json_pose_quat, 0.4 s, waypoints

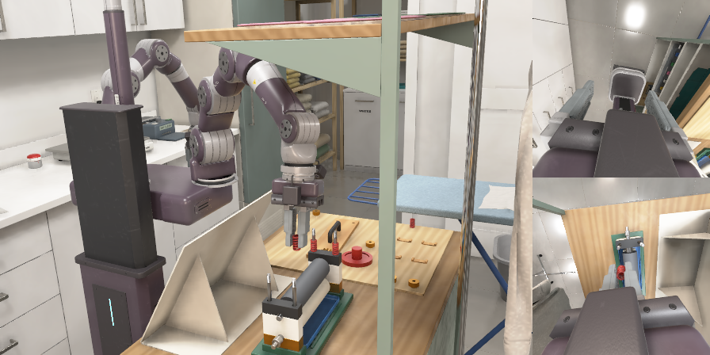R -226 -581 264, -18 -2 -98, -11 99 0, 16. L 443 134 178, 0 0 -100, 0 -100 0, 94. Base. Camera -1117 -1024 693, 83 47 -28, 48 -88 -5
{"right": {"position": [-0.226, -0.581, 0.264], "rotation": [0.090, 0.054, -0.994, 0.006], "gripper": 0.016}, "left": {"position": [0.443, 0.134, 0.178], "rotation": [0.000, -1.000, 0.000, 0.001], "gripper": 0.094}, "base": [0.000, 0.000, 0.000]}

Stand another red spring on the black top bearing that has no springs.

{"right": {"position": [-0.261, -0.588, 0.230], "rotation": [0.100, 0.029, -0.995, 0.008], "gripper": 0.000}}
